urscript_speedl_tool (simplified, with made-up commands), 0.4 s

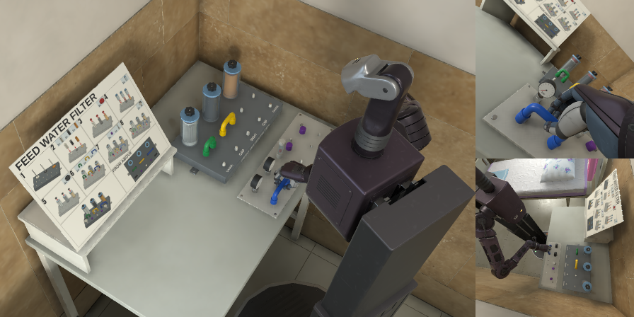R 231 1424 969, -22 97 13, -82 -26 50, 11, tips 13 27 104, 20 51 105, 6 50 106, -8 34 54, -18 33 48. Base. Camera 1475, 5 80 60, 100 -7 0

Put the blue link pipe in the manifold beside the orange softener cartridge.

speedl(in_tool([-0.012, 0.037, -0.092, 0.00, 0.00, 0.00]), a=5)
rq_move(255)
set_thumb([0.000, 0.000, 0.000])
set_index([0.000, 0.000, 0.000])
set_middle([0.001, 0.000, -0.002])
set_ring([0.000, 0.000, -0.006])
set_little([-0.001, 0.001, -0.006])
set_base([0.000, 0.000, 0.000])
